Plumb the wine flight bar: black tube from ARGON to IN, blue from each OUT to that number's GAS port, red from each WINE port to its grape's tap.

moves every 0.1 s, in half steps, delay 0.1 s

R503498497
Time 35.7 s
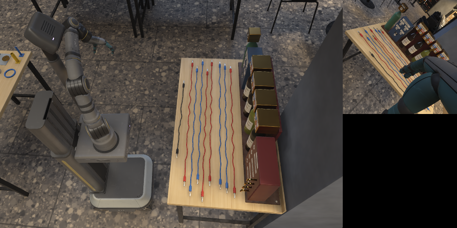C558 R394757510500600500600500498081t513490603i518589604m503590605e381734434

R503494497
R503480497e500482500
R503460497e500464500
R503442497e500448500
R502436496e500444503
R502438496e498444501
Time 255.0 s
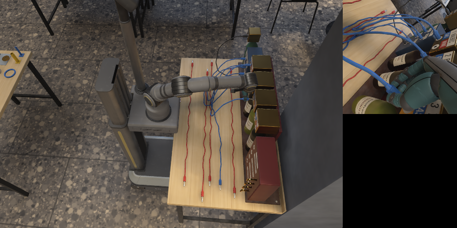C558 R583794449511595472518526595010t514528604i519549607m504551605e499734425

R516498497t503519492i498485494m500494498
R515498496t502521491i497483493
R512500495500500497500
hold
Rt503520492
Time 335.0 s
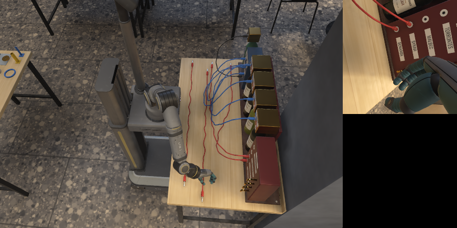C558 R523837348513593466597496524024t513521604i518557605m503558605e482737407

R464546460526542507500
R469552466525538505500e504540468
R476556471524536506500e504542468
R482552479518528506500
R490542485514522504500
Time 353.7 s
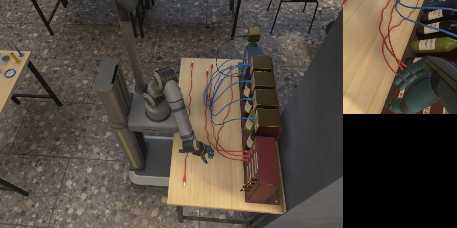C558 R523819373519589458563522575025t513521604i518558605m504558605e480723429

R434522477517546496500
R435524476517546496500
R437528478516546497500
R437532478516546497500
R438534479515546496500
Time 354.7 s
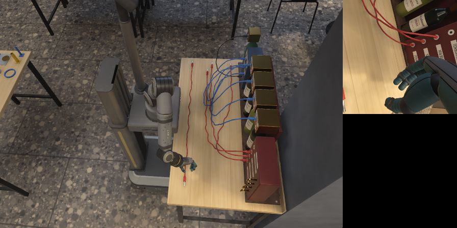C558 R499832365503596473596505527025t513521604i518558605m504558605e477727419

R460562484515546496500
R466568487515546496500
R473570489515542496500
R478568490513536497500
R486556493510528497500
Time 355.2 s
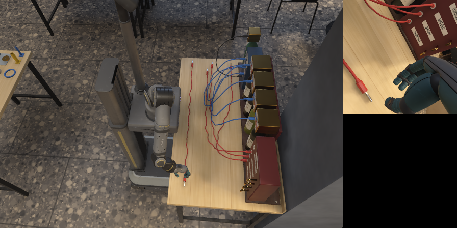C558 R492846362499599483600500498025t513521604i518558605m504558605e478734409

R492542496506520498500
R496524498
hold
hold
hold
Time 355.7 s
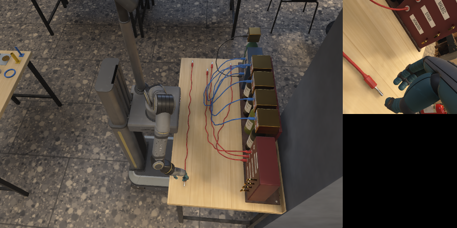C558 R491851362499599486599500489025t513521604i518558605m504558605e478737406

hold
hold
R503500500
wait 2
R507504505
R509512508501500502500
R517526514
R521538519501498502500
R526550522
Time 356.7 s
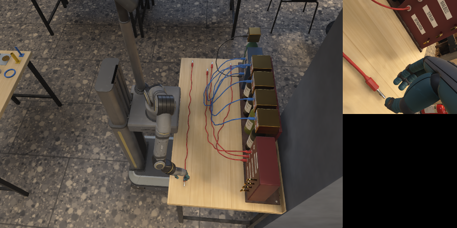C558 R493855363498599486599500489025t513521604i518558605m504558605e479739405

R528558524
R525560521
R519556516
R511546509
R507536505
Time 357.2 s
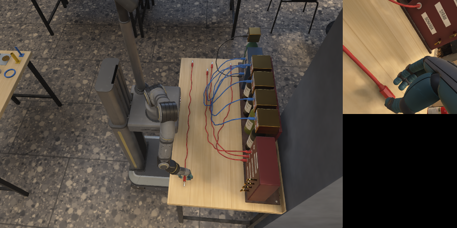C558 R497866367498599486599500490025t513521604i518558605m504558605e482746400

R504524502
R503514500
hold
hold
hold
Rt500504500i500497500m500496500
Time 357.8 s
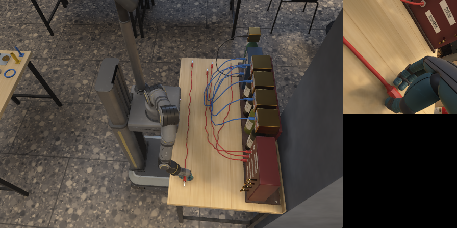C558 R498869367499599486599500490024t513521604i517557605m504558605e482748398

hold
Rm500496500
Rt500503500i500497500m500496500
Rt500503500i500496500m500496500
Rt500503500m500496500
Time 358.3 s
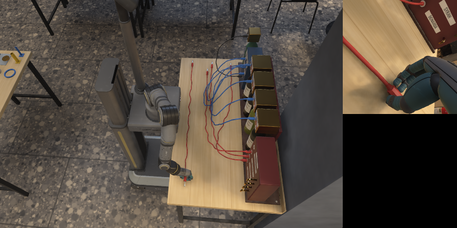C558 R498868367499599486599499490016t513526604i517556605m504551605e482748398

Rt500501500i501496500m500495500
Rt500498500i501495500m500501500
Ri500494500
Ri500494500
Ri500492499
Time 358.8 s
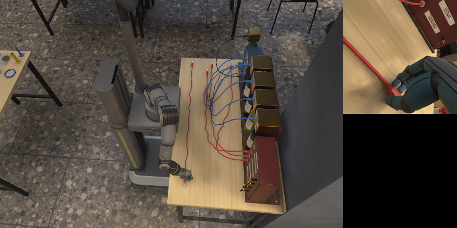C558 R498868367499599486599499490017t513524604i518555606m504552605e482748398

Ri500491499
R496508501i500490499
Ri500492499
Rt500501500
Rt501509498i499491496m500497499
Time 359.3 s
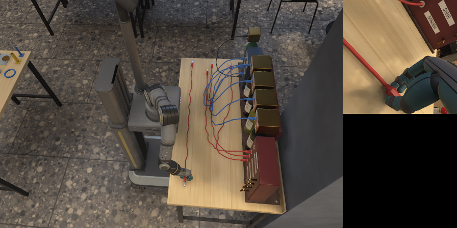C558 R498868367500599486599499490015t513524604i518549607m504552605e482748398

Rt501516495i499487494m500495498
Rt502520493i499484493m500494497
hold
hold
Rm500495499
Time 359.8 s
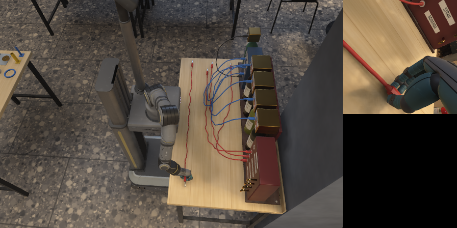C558 R498868367499599486599499490010t512527604i518548606m503550604e482748398

hold
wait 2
R497500503
R497492503501498502500
R498476501500494503500
R503458500498490504500t503515495i498487495m500496498
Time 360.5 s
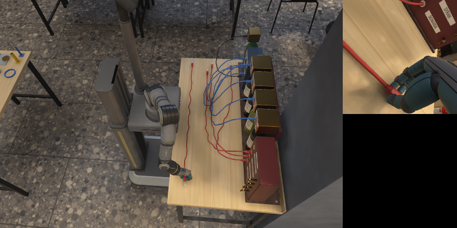C558 R497867367499599486600500491010t512526604i519548606m503549605e482747399

R507438502497482505500t502513496i498489495m500497498
R512424505495474507500
R519416507494464508500
R527412511493458511500t502515495i500487495
R534414513492454512500t502517494i500486495m501497499
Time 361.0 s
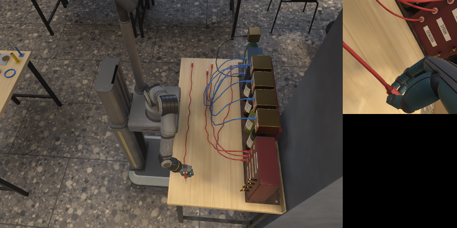C558 R500853368497598482599505509010t513526604i517548606m503549604e482737408

R541416518492454512500t503519493i499485494m501496498
R545422519492454512500
R552424521492454512500
R556428520492454512500
R562432524491452511500t502517494i501486494m500497499
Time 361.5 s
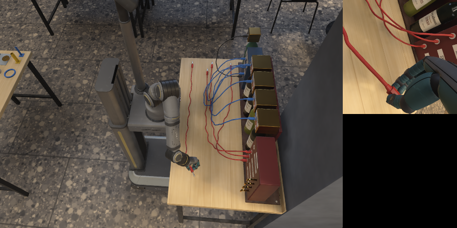C558 R509837372496597475591514540009t513526604i516548606m504548603e483728421

R565436524491452511500t501513496i501489496m500499500
R569438526492454512500
R570442524492454512500
R572444526492454512500m500498499
R574448526491454511500
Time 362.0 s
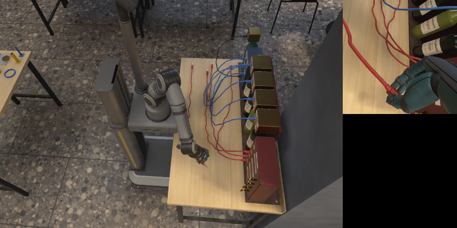C558 R522825377498595467572524565010t513526604i517548606m504549604e485724429

R577450526491454511500
R580454527492454512500
R580456527492452512500
R583460527492452512500
R583464527491454511500
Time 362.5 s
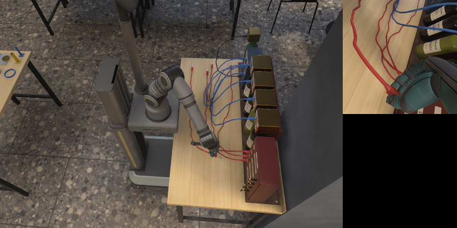C558 R540814383503592461542534584010t513526604i517548606m504549604e489725433

R584468526491454511500
R585472523492456509500
R585478520494460508500
R582484517494468508500
R574490513495476507500e552534503
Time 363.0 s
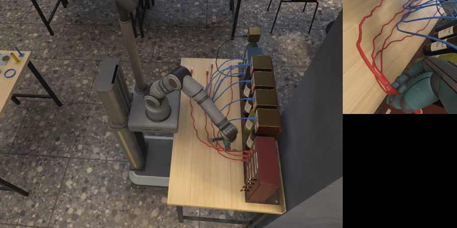C558 R556809387508590458515541590010t513526604i517548606m504549604e497729433

R563494510495484504500e548532507
R545498504498490501500e539526509
R530500501e526520507
R516500500
hold
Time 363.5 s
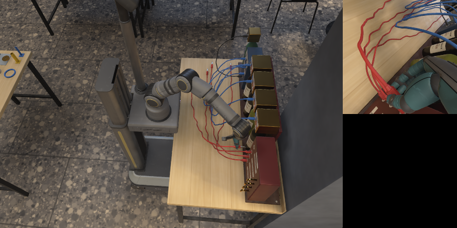C558 R564809388509590457510542590010t513526604i517548606m504549604e505734434

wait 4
R499500498
hold
hold
R504500499
R510500499
R520502499498500501500
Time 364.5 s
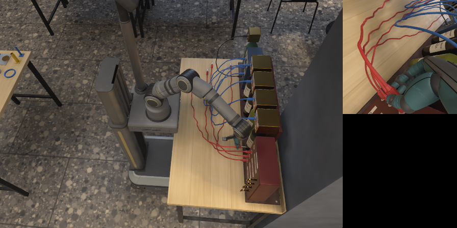C558 R565809388509590457510542590010t513526604i517548606m504549604e505735434

R528502500
R536502499
R537502497e528528500
R534500497e526526499
R530500498500498497500e521522500
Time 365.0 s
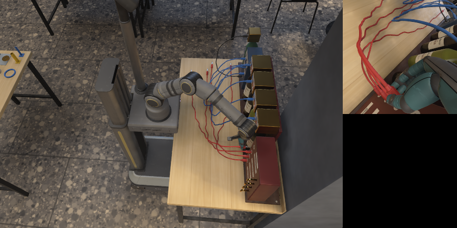C558 R571810387509590457510542590010t513526604i517548606m504549604e510740434

R527498498499496493500t500514496i500489496
R524498498498494488500
R521498498498494486500
R517498499498494486500
R514498498498494488500
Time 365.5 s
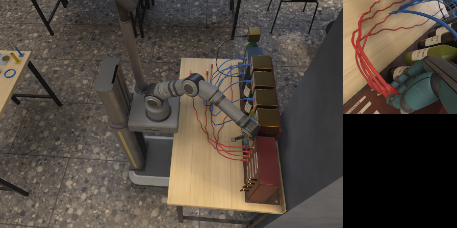C558 R576810387516589457510542590010t514526604i519548606m504549604e511741433

R513498500499496490500t499516494i498488495
R512500498499496493500t499518493i498487495m500497499
Rt499519493i498485494m500496499
hold
hold
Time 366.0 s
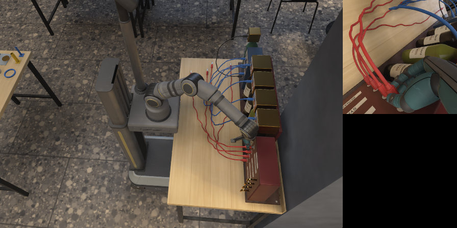C558 R577809387521588457510542590009t514527604i520549606m504549604e510740433

Rm500496498
hold
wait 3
R500500500t500510497i498491497m500498499
R498500501t500501500i500499500m500499500
Rt500499500i500501500m500501500
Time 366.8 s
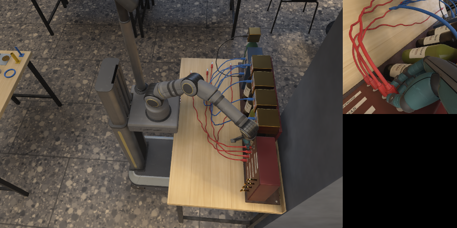C558 R577809387521588457510542590010t514527604i519549606m504549604e510740433

R497500500t500499500i500501500m500502500
R497500500500498497500t500499500i500502500m500503500
R496500498499498493500t500498500i500503500m500503500
R494500500498494486500t499495500i500508499m500504500
R492502499498490479500t499496500i499506499m500504501
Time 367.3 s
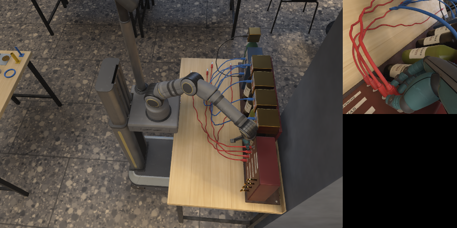C558 R577809387524587456510542590016t514524604i520552607m504552604e509738434

R489502499497484469500t499499500
R486504499496482461500i499501500
R483502499496480459500i499499500m500501500
R483502499495480457500
R483504499495480457500
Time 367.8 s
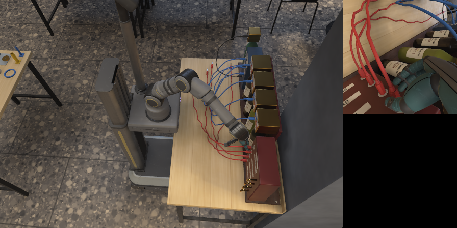C558 R575810387550576459509542590022t513522604i518557606m504556605e500731433

R483504496495480457500
R485504497495480457500
R485504497495480457500
R487504498495482460500
R487504498496484467500
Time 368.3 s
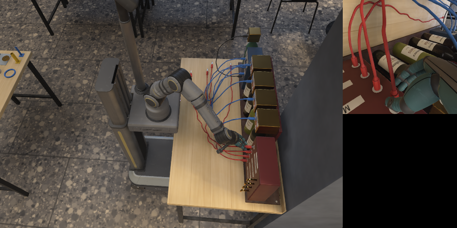C558 R573810387575556465510542590022t513522604i518556606m504556605e494728429

R492502496497488474500
R493502498497492481500
hold
hold
hold
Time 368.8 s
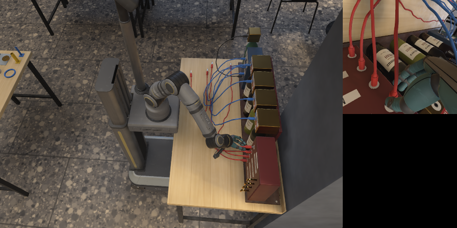C558 R572810386583545469510543590022t513522604i518556606m504556605e492729427

Rt500503500i500496500m500497500
Rt500505500i500493500m500495500
Rm500495500
Rt500504500i500493499m500495500
Rt500504500i500493499m500495500
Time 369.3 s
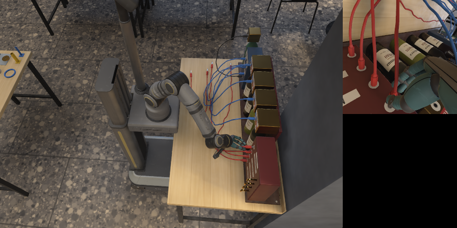C558 R571810386584545469510543590012t513526604i518550606m504552605e492729427

Rt500504500i500494500m500495500
Rt500504500i500495500m500495500
Rt500505500i500494499m500500499
Rt500508497i499493497m500496498
Rt502523490i498483493m500491496
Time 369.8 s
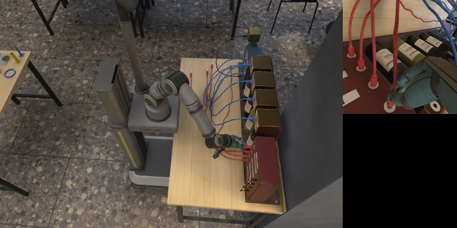C558 R571810387584545469510543590004t513530605i518545606m504548605e492728427

Rt504535480i497475486m501486494
Rt504533482i498476487m501487494
Rt504529486i498480490m500490495
R507502496t503525488i498482491m498492496
R513500497t502521491i498484493m498493497
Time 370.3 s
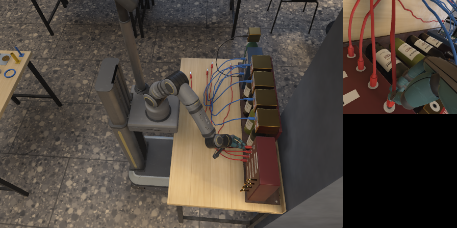C558 R571810387584545469510542590001t513531604i518543606m505545605e492728427

R520500496t502522491m499493497
R526500494t502523490i497483492
R533502493t501519493i497487494m500496499
R539502493
R540504492t500520492m500496500
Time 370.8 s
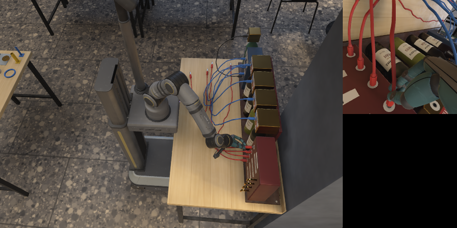C558 R573810386583545469511542590000t515533604i523542605m504537600e493729427

R536504496500498500500t500519492
Rt500519492i493487494
Rt500519492i493486494
R507502502t501520491i494484492m500503502
R501500504t503521491i497481491m500502502
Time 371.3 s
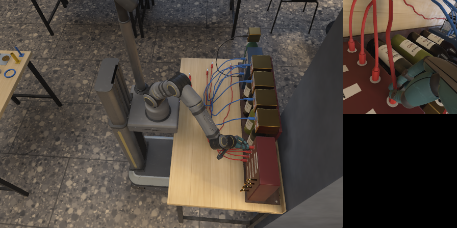C558 R576810385583546469510542590000t513535603i518545606m504535600e495731426

R494500505t503522490i497480491
R490500506t503523489i497479490m500501501
R491502505
Rt503525488i496478489m500499500
Rt503525487i497477489
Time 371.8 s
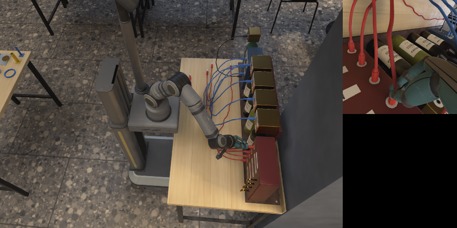C558 R575810386584545469510543590000t513535604i518545606m504535601e494730426

Rt504526486i497476488
Rt504527485i496475487m500499499
Rt504528485m500498499
Rt504529484i496474486
Rt504530483m500498499
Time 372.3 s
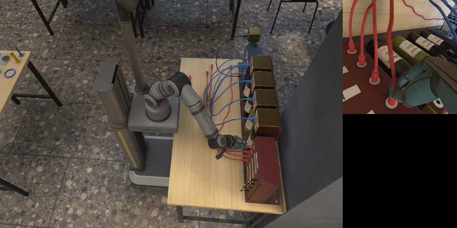C558 R575810386584545469510543590000t513535604i519544606m504534601e494730426

Rt504531482i496473485
Rt504531481i495472484
Rt504530482i496473485
Rt502518491i498485493m500505502
Rt500498499i499503499m499515504
Rt500486501i500513500m500522504
Rt501484501i501513498m498521504
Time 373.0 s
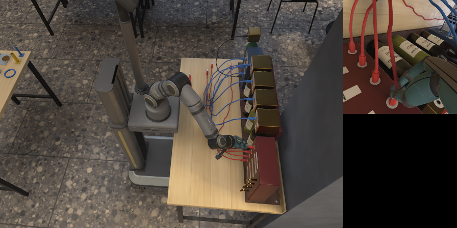C558 R574810385584545469510543590000t513535603i516548606m504538600e494730426

Ri501511498m499522506
Rt500494500i501504499m501514503
Ri501500501m501503501
R498498501i500498501m501498500
R496492501t500500501m500497500
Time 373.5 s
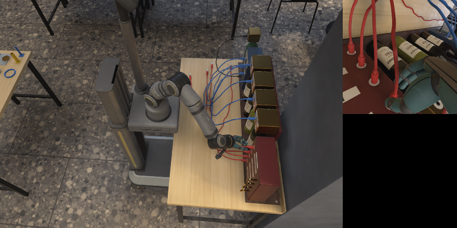C558 R574810386584545470510542590027t513521604i518559605m504560605e494730426

R490486503
R482476510501504502500
R471468519505508503500
R460464534512514505500
R452466548518518509500
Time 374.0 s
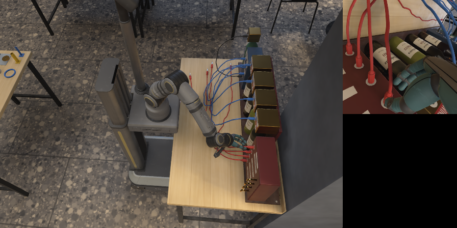C558 R571806388583547468512541590025t513521605i518558605m504558605e489726430

R443470563523524512500
R440476574526528515500
R439480583530530517500
R440482584531530518500
R446484585531530521500
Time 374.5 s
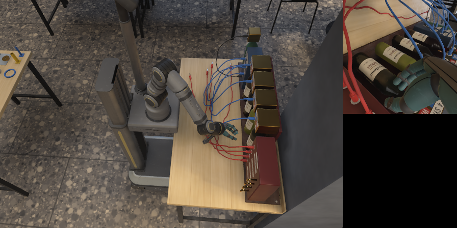C558 R559801401572559463525528593025t513521605i518558605m504558605e475718442

R449484582531528524500
R455484580529524528500
R458486577529522528500
R464486578527522532500
R468488577527522532500
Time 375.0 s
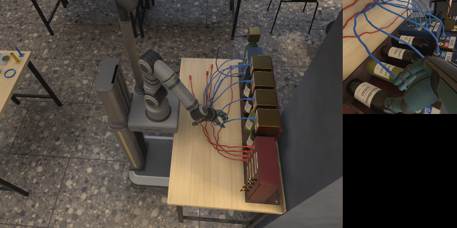C558 R547799419551579465540514591025t513521605i518558605m504558605e462717451

R472488576524522535500
R475488573521522534500
R480490566519522531500
R482492557515520527500
R488494542511514519500
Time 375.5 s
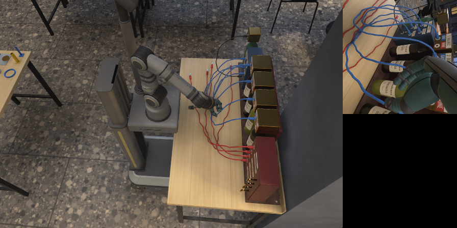C558 R541797434528592471550512586025t513521605i518558605m504558605e455717456

R492496528507510515500
hold
R501498507
hold
hold
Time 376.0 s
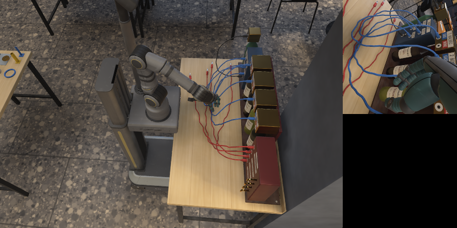C558 R540796438520594473553512584025t513521605i518558605m504558605e454717457

R502500499
hold
hold
hold
R503500497
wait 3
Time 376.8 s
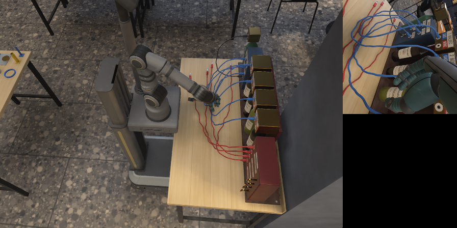C558 R540796438520594473553512584025t513521605i518558605m504558605e454717457

hold
R503502500
R506504508500496497500
R514508522499490496500
R522512539498482491500
R529518556498476488500
R536522574497470484500e519498497
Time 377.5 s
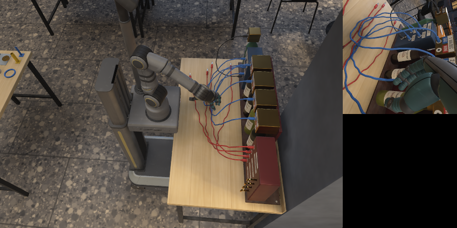C558 R543798443526593474547511587025t513521605i518558605m504558605e456717456

R539522587499468480500
R541518596501470476500
R543512597504474473500
R543504595508480472500
R545498590511486473500
